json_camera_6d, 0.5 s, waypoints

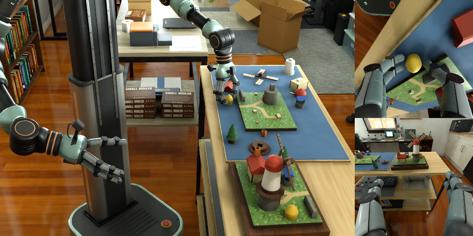R -147 101 1096, 96 24 18, 4 51 -86, 126, tips 0 -75 146, 12 74 147, -12 74 147. L 197 -77 1672, 15 91 40, 71 -38 59, 40, tips 0 29 146, 12 -28 146, -12 -28 147. Base. Camera 862, 0 -85 -53
{"right": {"position": [-0.147, 0.101, 1.096], "rotation": [0.294, -0.829, -0.476, 0.035, 0.507, -0.861], "gripper": 0.126, "thumb": [0.000, -0.075, 0.146], "index": [0.012, 0.074, 0.147], "middle": [-0.012, 0.074, 0.147]}, "left": {"position": [0.197, -0.077, 1.672], "rotation": [-0.685, -0.197, 0.701, 0.714, -0.376, 0.591], "gripper": 0.040, "thumb": [0.000, 0.029, 0.146], "index": [0.012, -0.028, 0.146], "middle": [-0.012, -0.028, 0.147]}, "base": [0.000, 0.000, 0.000]}

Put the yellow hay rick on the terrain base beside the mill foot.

{"right": {"position": [-0.147, 0.102, 1.096], "rotation": [0.293, -0.830, -0.475, 0.035, 0.506, -0.862], "gripper": 0.126, "thumb": [0.000, -0.075, 0.146], "index": [0.012, 0.074, 0.147], "middle": [-0.012, 0.074, 0.147]}, "left": {"position": [0.197, -0.076, 1.671], "rotation": [-0.685, -0.197, 0.701, 0.713, -0.376, 0.591], "gripper": 0.023, "thumb": [0.000, 0.023, 0.146], "index": [0.012, -0.019, 0.146], "middle": [-0.012, -0.019, 0.147]}, "base": [0.000, 0.000, 0.000]}
